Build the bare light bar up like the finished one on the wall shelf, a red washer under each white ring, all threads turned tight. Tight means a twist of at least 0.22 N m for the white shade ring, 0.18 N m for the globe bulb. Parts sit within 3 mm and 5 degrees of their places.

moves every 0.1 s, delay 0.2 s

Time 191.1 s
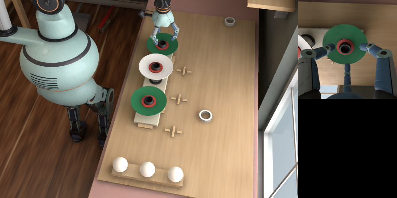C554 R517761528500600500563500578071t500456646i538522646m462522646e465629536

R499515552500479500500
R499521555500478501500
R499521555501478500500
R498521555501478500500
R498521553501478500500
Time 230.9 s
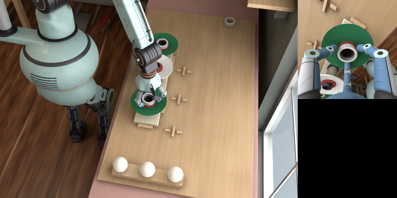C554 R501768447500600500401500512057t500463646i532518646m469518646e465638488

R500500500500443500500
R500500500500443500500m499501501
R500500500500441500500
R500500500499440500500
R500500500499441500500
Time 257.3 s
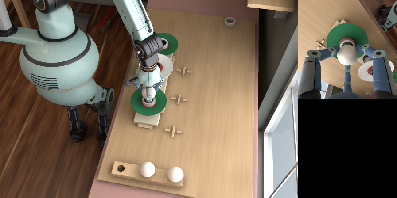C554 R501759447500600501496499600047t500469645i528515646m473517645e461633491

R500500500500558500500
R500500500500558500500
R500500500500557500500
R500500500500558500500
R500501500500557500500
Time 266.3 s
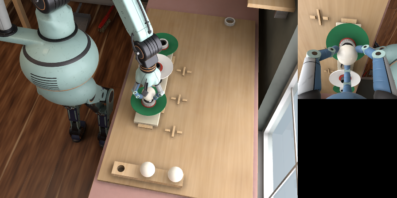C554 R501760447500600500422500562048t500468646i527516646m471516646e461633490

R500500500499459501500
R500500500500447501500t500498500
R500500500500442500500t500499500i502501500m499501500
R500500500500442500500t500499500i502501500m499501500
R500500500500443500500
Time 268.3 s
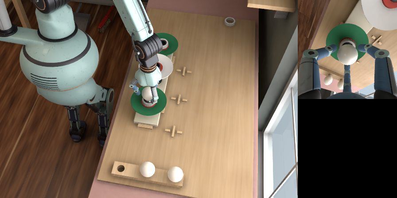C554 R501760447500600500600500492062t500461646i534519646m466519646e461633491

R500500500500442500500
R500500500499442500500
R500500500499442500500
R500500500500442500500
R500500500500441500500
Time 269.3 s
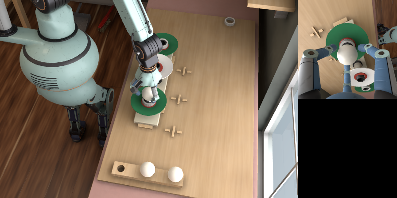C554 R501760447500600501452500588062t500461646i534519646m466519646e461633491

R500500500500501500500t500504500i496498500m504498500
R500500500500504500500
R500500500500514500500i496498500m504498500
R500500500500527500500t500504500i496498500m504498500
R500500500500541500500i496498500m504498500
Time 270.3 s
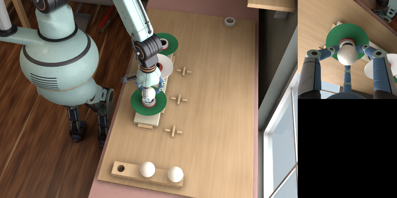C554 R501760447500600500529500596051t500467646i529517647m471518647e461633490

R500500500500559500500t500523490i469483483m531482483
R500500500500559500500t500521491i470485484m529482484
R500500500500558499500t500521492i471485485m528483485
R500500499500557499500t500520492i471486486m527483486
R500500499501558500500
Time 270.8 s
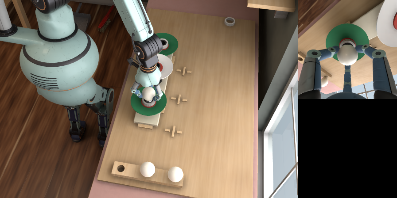C554 R501760447500600500596500529047t500469645i528515646m473517646e462634491

R500500499501559500500
R500500499500559500500
R500500499500558500500
R500500499500558500500
R500500499500557500500
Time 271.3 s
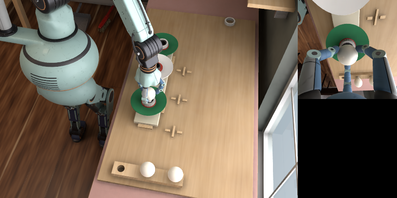C554 R501761447500600500570501429047t500469646i528515646m473516646e462634490

R500500499500558500500
R500500499500559499500
R500500499500558500500t500520492i472487486m527484486
R499500499500557500500
R500500500500558500500
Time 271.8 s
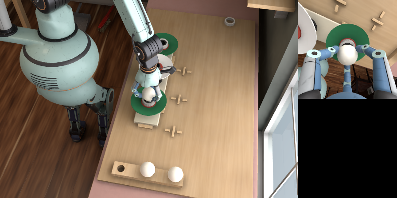C554 R501761447500600500459500409047t500468646i528515646m472516646e462634490

R500500500500558500500
R500500500500558500500
R500500500500558500500
R500500500500558500500
R500500500500554500500t500516495i478490491m522488491
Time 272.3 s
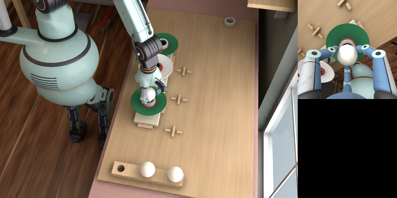C554 R501761447500600500400500494047t500468646i527516646m472516646e462634490

R500500500500534500500t500505499i492496498m508496498
Rt500499500i501500500m499500500
R500500500500491500500t500497500i502501500m497501500
R500500500500475500500t500496500i503502500m496502500
R500500500499461500500
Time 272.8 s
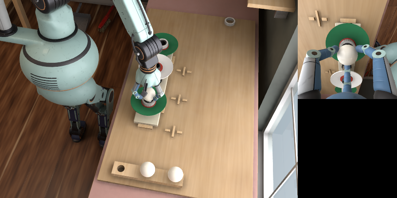C554 R501761447500600500422500563050t500467646i529516646m471517647e462634490

R500500500499451500500i502501500
R500500500500446500500t500498500i502501500m499501500
R500500500500446500500i502501500m499501500
R500500500500447500500i502501500
R500500500500447500500t500499501
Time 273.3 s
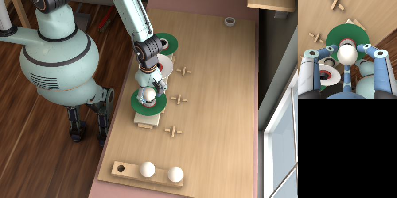C554 R501761447500600500400500493058t500463646i532518646m467519647e462634490

R500500500500447500500i501501500
R499500500500446500500
R500500500499447500500
R500500500499446500500
R500500500500446501500
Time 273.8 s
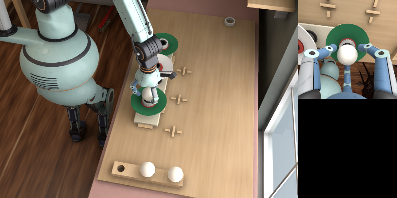C554 R501761447500600500443500418061t500461647i534519646m467519647e462634490

R500500500500447501500
R500501500500446500500
R500500500500447500500
R500500500500446500500
R500500500500449500500
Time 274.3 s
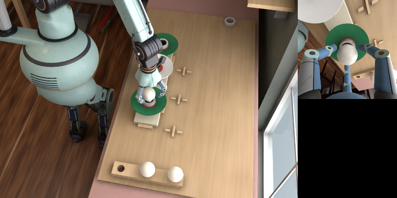C554 R501761447500600500548500412061t500461647i534519646m467519647e462634490

R500500500500469500500
R500500500500489500500
hold
hold
R500500500500501500500t500506500i496498500m504498500
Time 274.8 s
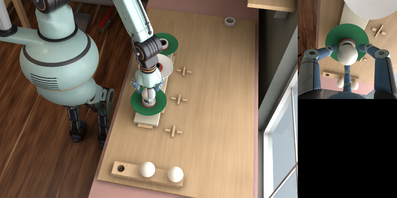C554 R501761447500600500593500463061t500461647i534519646m467519647e462634490

R500500500500504500500
R500500500500514500500t500506500i496498500m504498500
R500500500500526500500t500502500i496498500m504497500
R500500500500540500500t500500499i496498500m504497500
R500500500500552500500t500506498i495497498m505497498
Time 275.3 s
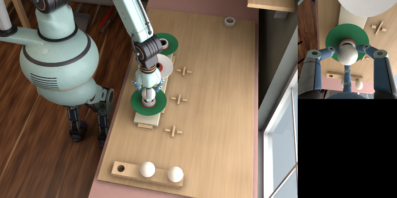C554 R501761447500600500586500450052t500467647i530518646m470517647e462634490

R500500500500556500500t500518494i482490493m518489492
R500500500500555500500t500527489i471484485m529483484
R500499500500542500500t500528488i468482483m531481482
R500499499500528499500i469483484m530482484
R500499499500521499500t500525489i470484484m528482484
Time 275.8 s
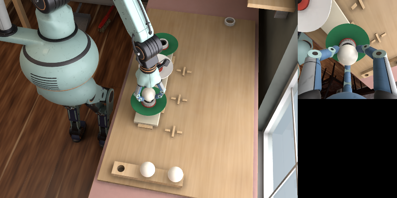C554 R501761447500600500511500401047t500469646i528516646m473516646e462634490

R500499499500520500500t500525490i471484486m528483486
R500499499500520500500t500524490i472485486m527483486
R500499499500520500500
R500499499500520500500i473485487m526484487
R500499499500520500500t500523491
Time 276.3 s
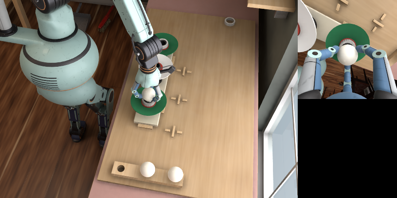C554 R501761447500600500471500404047t500468646i528516646m473516646e462634490

R500499499500520500500
R500499499500519500500
R500499499500520500500
R500499499500520500500
R500499499500520500500
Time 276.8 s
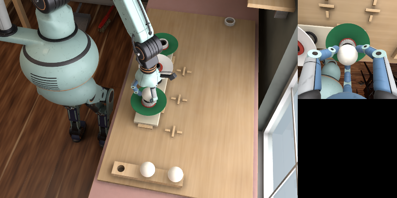C554 R501761447500600500441500420047t500468646i528516646m473516646e462634490

R500499499500520500500i473487487m524482487
R500499499499515500500
R500499499499510500500
R500499499500508499500
R500499498500507499500
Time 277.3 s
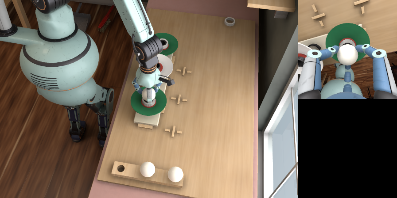C554 R501761447500600500417500444047t500468646i529515646m474517646e462634490

R500499498500507500500i472488487m523481487
R500500500500500500500
Ri471490487m522480487
hold
hold
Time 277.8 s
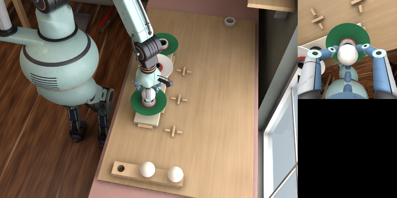C554 R501761448500600500413500451047t500468646i530514646m474517646e462634490

hold
Rt500521492i474489489m521484489
Rt500510497i487495496m509491496
Rt500499500i501500500m499500500
Rt500497500i502501500m498501500
Rt500496500i503502500m496502500
Rt500493500i505505500m493503500
Rm493503500
Ri502503500m495501500
Rt500498500i502502500m497501500
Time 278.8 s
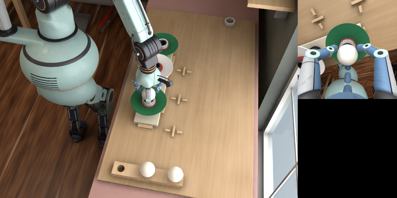C554 R501761447500600500413500451057t500463647i533517646m470519646e462634490

R500496500t500487500i511507501m488506501
R500489500t500475500i522513501m478512501
R500478500t500471500i526515500m473515500
R501467501t500481500i519511499
R505461507500499499500t500489500
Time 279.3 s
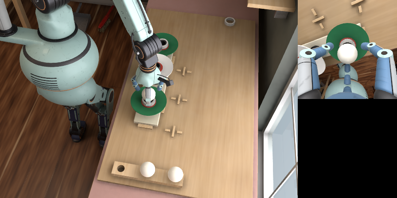C554 R501760447500600500413500451078t500452647i541523647m460523647e461633491

R512460515501497498500
R521470525501495496500
R530485535502494495500
R535498542502493494500
R537506544502493493500
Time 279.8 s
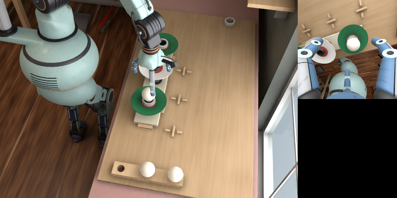C554 R506741454504600501415504447131t500426647i563537647m436537646e454625500

R537510544501493493500
R537511545501492493500
R537510544501492492500
R537510545501493492500
R537511545501493492500
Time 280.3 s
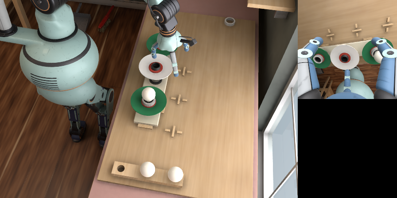C554 R527743477515599504424514436131t500426647i563537646m436537646e460626510

R537511546501492492500
R538511545501492492500
R537510544501493492500
R537510545500493492500
R538511546500493492500
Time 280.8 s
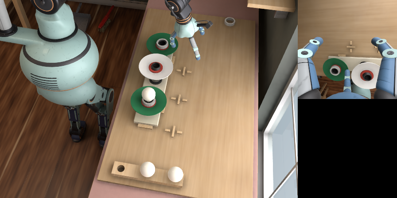C554 R547748502527596508437524427131t500426647i563537646m436537646e468631520

R538511545500493492500
R538511545499493491500
R538511545499493491500
R538511545499493491500
R537510544499493492500
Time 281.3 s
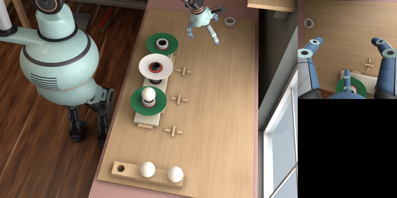C554 R568754526539591511450531419131t500426647i563537646m436537646e478640530

R538510545499493491500
R539511545499494491500
R538511545498494491500
R538511545498493491500
R538510545498494491500
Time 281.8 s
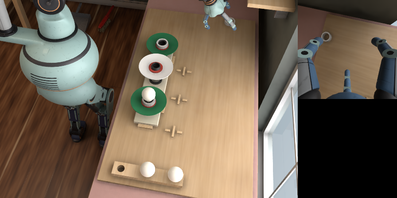C554 R588759550550585515466535413131t500426647i563537646m436537646e487654540

R538511544498494491500
R536511543498494491500
R533510539498495492500
R527507532499496493500
R519506522499497495500
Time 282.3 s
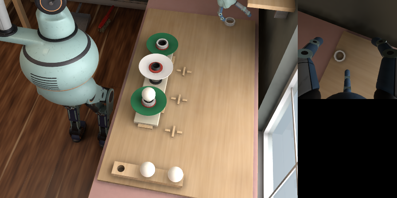C554 R609764574561578517482535408131t500426647i563537646m436537646e494676550

R512504513499498497500
R506502505500499498500
hold
hold
R501500500
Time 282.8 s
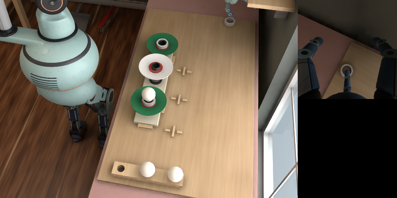C554 R618767585565574519489534407131t500426647i563537646m436537646e497693553

hold
hold
R499505500
R498510500499500501500
R498515500
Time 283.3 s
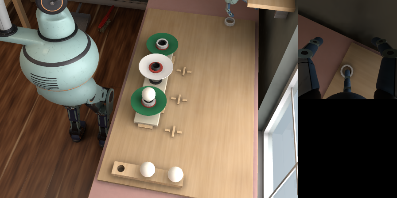C554 R618767585565573519489534407131t500426647i563537646m436537646e497694553

R499517500
R499516500
R499512500500500501500
R493507499499500502500
R485504497499500504500
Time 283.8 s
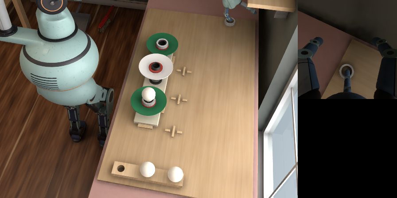C554 R617774585565574518488533406131t500426647i563537646m436537646e497699553

R479502496499500505500
R476502494498500506500
R475502494498500507500
R475503495498500507500
R475504495498500507500
